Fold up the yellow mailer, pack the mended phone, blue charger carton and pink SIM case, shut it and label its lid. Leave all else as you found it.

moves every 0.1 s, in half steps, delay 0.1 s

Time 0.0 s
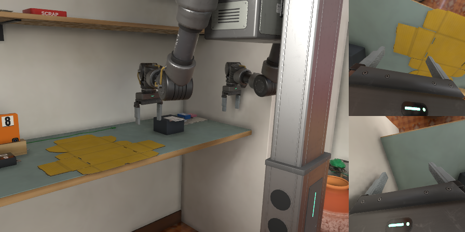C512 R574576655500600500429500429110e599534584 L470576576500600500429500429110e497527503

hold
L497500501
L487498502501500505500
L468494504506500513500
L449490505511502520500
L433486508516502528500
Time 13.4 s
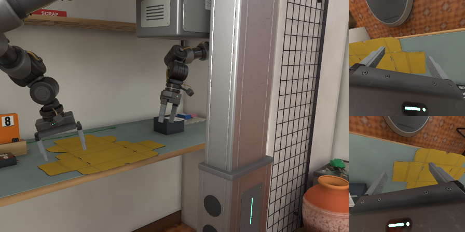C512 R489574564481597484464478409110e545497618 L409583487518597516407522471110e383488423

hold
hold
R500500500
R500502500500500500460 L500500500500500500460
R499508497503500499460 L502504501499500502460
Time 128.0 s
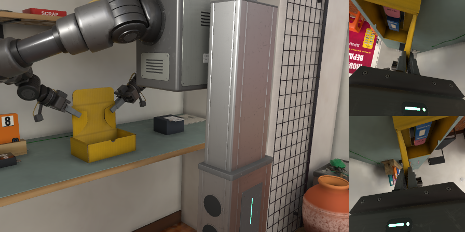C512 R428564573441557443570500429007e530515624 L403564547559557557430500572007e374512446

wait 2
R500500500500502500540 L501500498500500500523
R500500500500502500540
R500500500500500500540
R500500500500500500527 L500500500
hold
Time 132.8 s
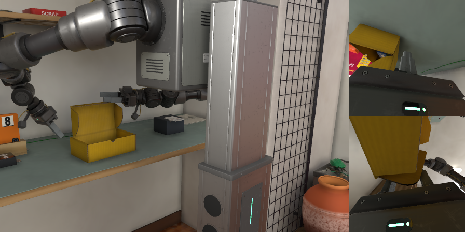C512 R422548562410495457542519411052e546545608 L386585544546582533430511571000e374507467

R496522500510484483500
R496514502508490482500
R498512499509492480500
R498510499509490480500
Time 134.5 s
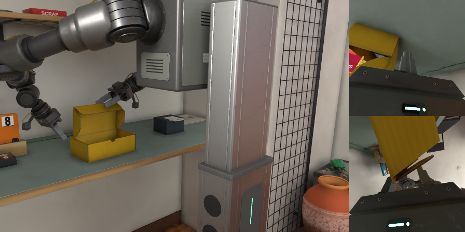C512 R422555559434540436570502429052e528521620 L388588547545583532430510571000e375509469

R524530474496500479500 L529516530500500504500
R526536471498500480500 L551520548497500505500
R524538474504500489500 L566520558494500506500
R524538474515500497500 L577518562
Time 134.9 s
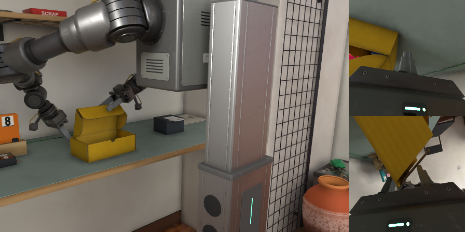C512 R425560555439546435570493429052e527522619 L393591552543585532430509571000e377511474

R524540474526500503500 L580514557
R518544476533500507500 L570508542
R512542479535500511500 L559504527e514508524
R508540482535502511500 L539502508502500501500
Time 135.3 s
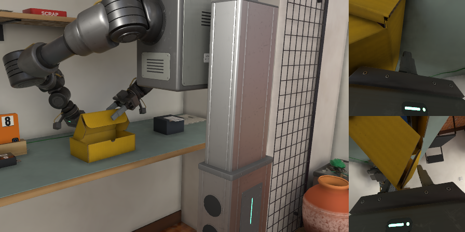C512 R431567550438555444569505428053e528524619 L410593564542586530430509571000e383516485

R506536485535502511497e494514490 L526502499
R506530490532502513509e497516489 L511502497
R504528493527502513500e503524486
R504524493523504508500
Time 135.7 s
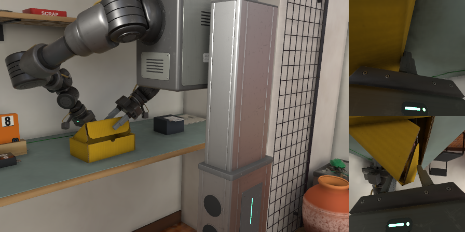C512 R432574547432561459567529432053e528527617 L415594565541586530430509571000e383516486

R504520493517504503500
R505518491504502493500
R506516490491502483500 L501500498
R506514490482502476500 L492496502
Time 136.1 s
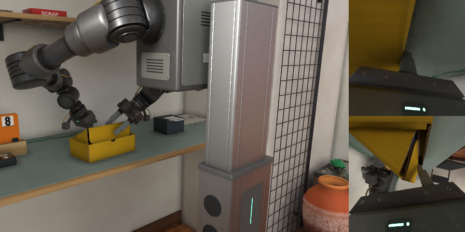C512 R434578546430563468565539434053e528530614 L416594565541586530430508571000e383516486

R505516491476500473500 L480486502
R504518493475500472500 L460462489504500500500
R503518495476500473500 L446442469512500500500
R502514497479500476500 L441434450516500500500
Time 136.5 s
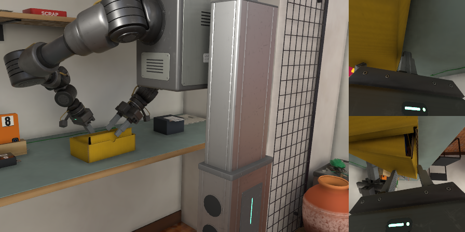C512 R435581545441569459569517429052e523527614 L412590565541586531430508571000e381514484

R501512498482500483500 L445438439517500498500
R501508498486500488500 L450444435515500495500
R500506500492500491500 L454454439511500493500
L472472464506500494500
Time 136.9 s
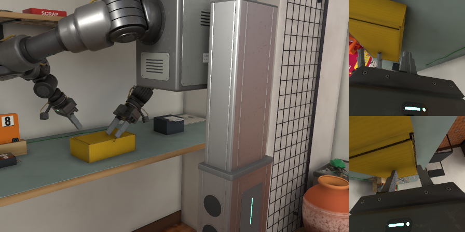C512 R435583544450570449570498429052e521526614 L400577553542581541430500571000e374508464

R500502500
hold
hold
hold
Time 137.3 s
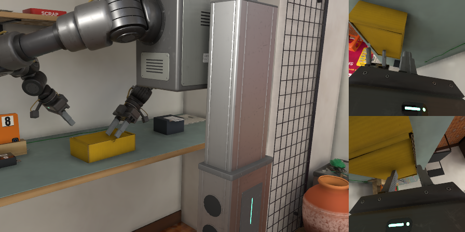C512 R435583544452571448570495428052e520526614 L396573548544579543430500571000e372507458

hold
R511478509498500499478 L521500491498498503500
R523454520500500500500 L545498482493498508500
R537440535506502501500e531454538 L561496475490498510500
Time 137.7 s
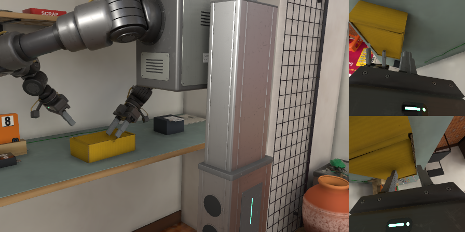C512 R436582545452571448570495429052e521525615 L398573547543579543430500571000e373507457

R549442547512504502500e541446544 L566494473489498512500
R557458562521506507500 L561494477490498510500
R562476577529508510500 L552496481491498508500
R564486582533510510500 L536498486493500505500
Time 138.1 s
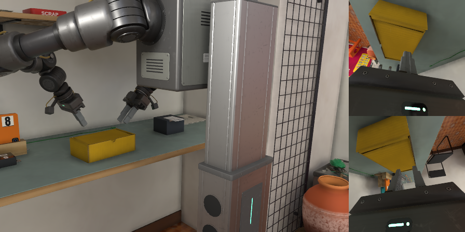C512 R446570555448574457568504426030e531516623 L411572542536586537428500570000e373507457

R564486582536512509500 L524498491495500504500
R565490576536512509500 L512498495
R565492572533510510500 L504500498
R570498572535510511500e588490507
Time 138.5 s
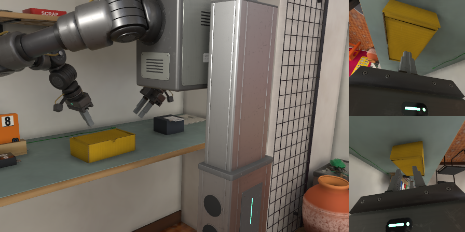C512 R459567572440578481560528425030e547510629 L417572540533588534428500569000e373507459

R570500567535510511500e592500500 Le501492503
R573504562535512511500
R572508555533512510500
R564508546530510508500
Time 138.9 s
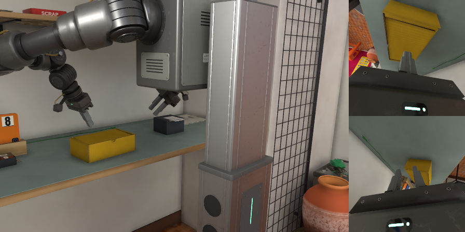C512 R475567587433574506551551431030e568511629 L416572540533588534428500569000e372506459

R553508537526508508500e616538451
R547508534523506508500
R547506534523506508500
R549506535523508508500
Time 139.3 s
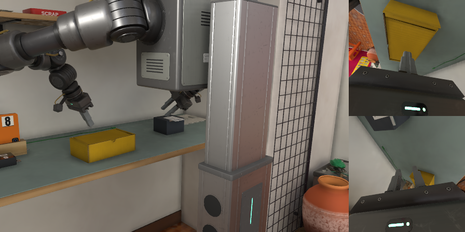C512 R487569596430568524544567440030e592519619 L417572540533588534428500569000e372506459

R549506535523508508500
R553506540526508508500
R561508546531510511500
R564510546531510511500
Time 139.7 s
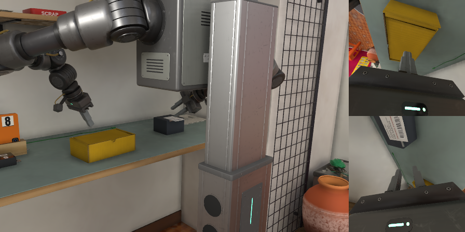C512 R498571603429559538538578450030e610526604 L417572540533588534428500569000e372506459

R558508540527510509500
R543504529521508507500
R529504521515506506500
R516502512510504503500
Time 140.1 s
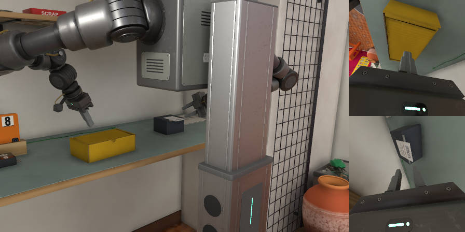C512 R511572611429547552531588464030e619526594 L417572540533588534428500569000e372506459

hold
hold
hold
hold
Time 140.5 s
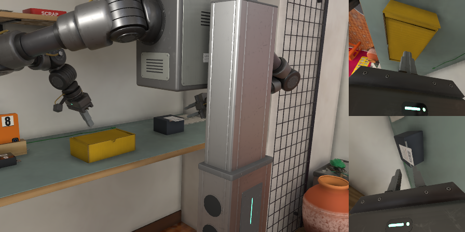C512 R513572613429543555529590467030e620527593 L417572540533588534428500569000e372506459

hold
R497500501
hold
hold
R500500500502500501500
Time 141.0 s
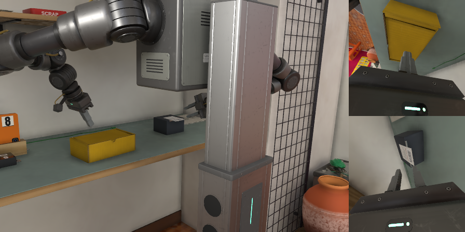C512 R512573613429543555529590467030e620527593 L417572540533588534428500569000e372506459

R500506500506500506500 L501500498
R500512500512500511500 L502500497
R500518500517500514500 L502500497
R499520502520500518500
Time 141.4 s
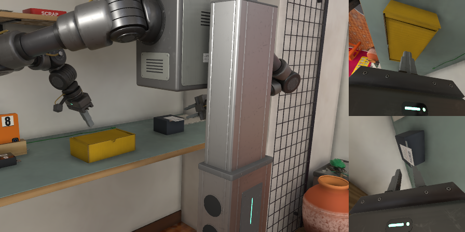C512 R512574613427538557525592471030e620529590 L417572540533588534428500569000e372506459

R499522502523500520500
R499524502525500521500
R496526507525500521500
R490526513521500519500
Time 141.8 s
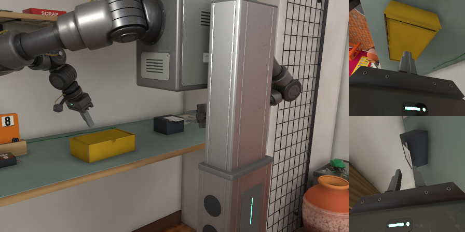C512 R512579613423517562511598487030e619538582 L417572539533588534428500569000e372506459

R476520526514500512500e465534496
R466514536
R468508537
R475502532
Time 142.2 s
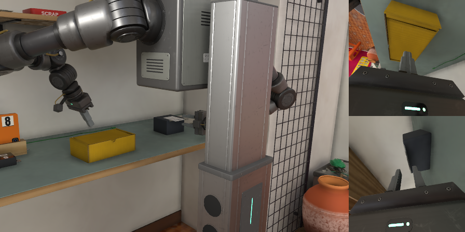C512 R508583618422503562502600498030e612546580 L417572539533588534428500569000e372506459

R484500521
R488500514
hold
hold
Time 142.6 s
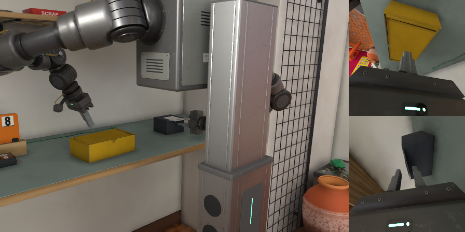C512 R503583624422503562502600497030e609547583 L417572539533588534428500569000e372506459

hold
hold
R500500500
R500500500500500500496
hold
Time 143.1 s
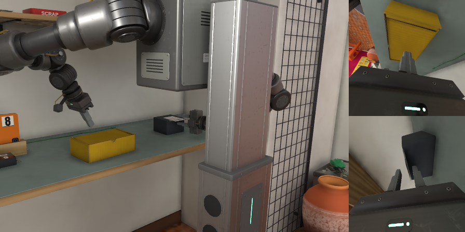C512 R503583624422503562502600497030e608547583 L417572539533588534428500569000e372506459

R500500500500500500496
hold
R500500500500500500496
hold
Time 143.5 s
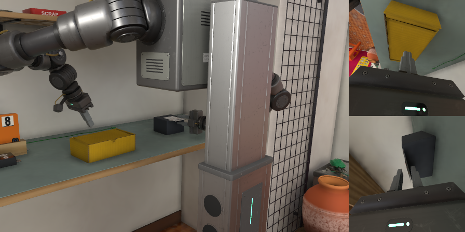C512 R503583624422503562502600497018e608547583 L417572539533588534428500569000e372506459

R500500500500500500496
hold
R500498500500500500496
hold
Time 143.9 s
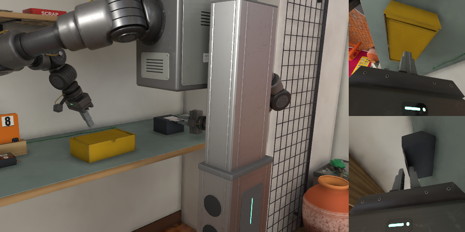C512 R503583624422503562502600497010e608547583 L417572539533588534428500569000e372506459

R500500500500500500497
hold
R498500499500500500497
hold
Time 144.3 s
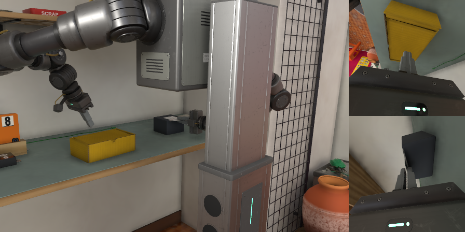C512 R503583624422504562502600497001e608547583 L417572539533588534428500569000e372506459

R501496498
R503486495
R504472489500498500500
R499460481500492500500
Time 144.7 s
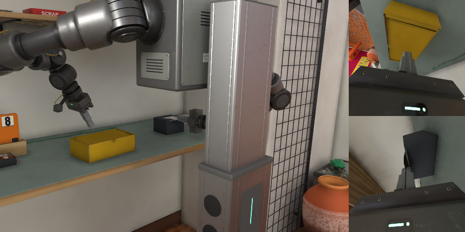C512 R503581623422504562502600497000e609546583 L417572540533588534428500569000e372506459

R486458471500484500500
R466472462498474499500
R451484456499468497500 L500500500
R446492453499464497500
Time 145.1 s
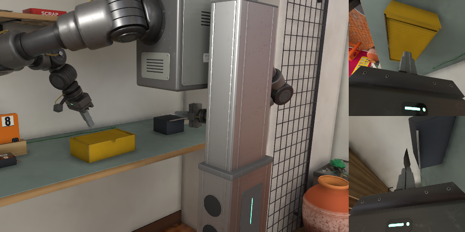C512 R498574616414505551504600497000e612541587 L417572539533588534428500569000e372506459

R445494450499462497500
R445494450499462497500
R445494450499462497500
R446494449499460497500
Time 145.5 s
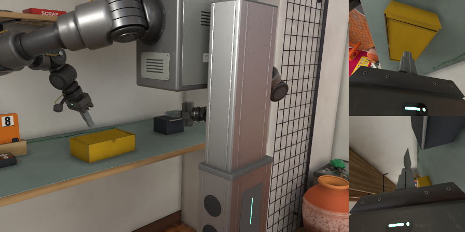C512 R487573606404507526506600498000e609538594 L417572539533588534428500569000e372506459

R446494449499460497500
R445494450499460497500
R446496449498462496500e455494539
R448496450499462497500
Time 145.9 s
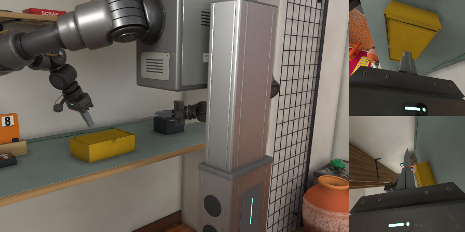C512 R475572595400508497508600500000e602537601 L417572539533588534428500569000e372506459

R445496450500460496500
R445498450500460496500
R445498450500462496500
R445500450500462496500
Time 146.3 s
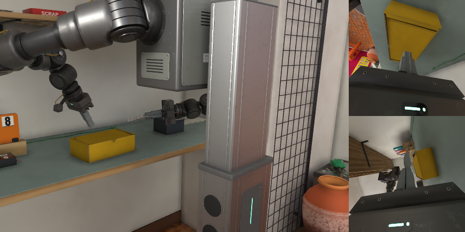C512 R464571584405511470511599502000e590537608 L417572539533588534428500569000e372506459

R446500453502462497500
R444502452502460497500
R446504453502462497500
R444504452502462497500
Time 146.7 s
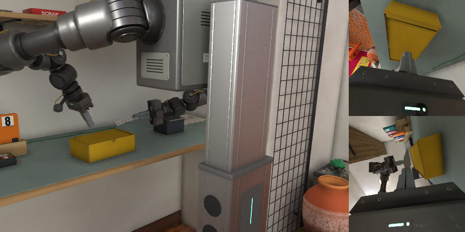C512 R452571574418513444511599506000e572538613 L417572539533588534428500569000e372506459

R446504453503462495500
R448504454503464495500
R451506456503468495500
R455512458503476495500
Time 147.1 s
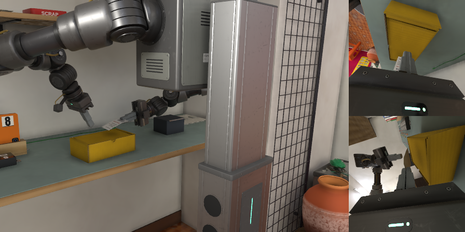C512 R440572564436516425512599511000e549536615 L417572539533588534428500569000e372506459

R459516463503484495500
R470516471503492495500
R481512480504498498500
R493508489
